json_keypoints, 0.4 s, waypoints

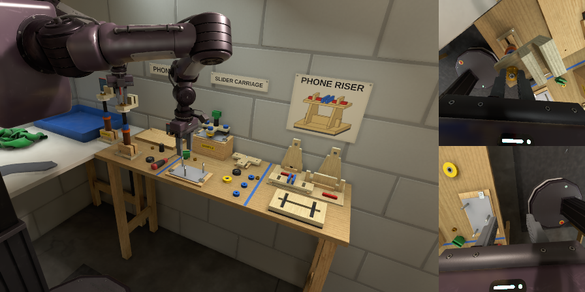R 402 -300 211, 0 0 -100, -100 5 0, 50. L 543 139 285, 0 0 -100, 80 -60 0, 19. Base. Camera -313 -772 649, 81 38 -44, 44 -90 5
{"right": {"points": [401.7, -299.4, 330.9, 436.5, -301.3, 210.9, 366.9, -298.1, 210.9]}, "left": {"points": [542.6, 138.7, 405.0, 558.3, 127.2, 285.1, 527.4, 150.2, 285.0]}, "base": [0.0, 0.0, 0.000]}

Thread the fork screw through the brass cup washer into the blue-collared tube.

{"right": {"points": [401.6, -299.5, 331.0, 436.3, -301.4, 211.0, 366.8, -298.1, 211.0]}, "left": {"points": [542.1, 138.2, 407.4, 561.5, 142.7, 287.5, 523.9, 134.6, 287.3]}, "base": [-0.1, 0.1, 0.000]}
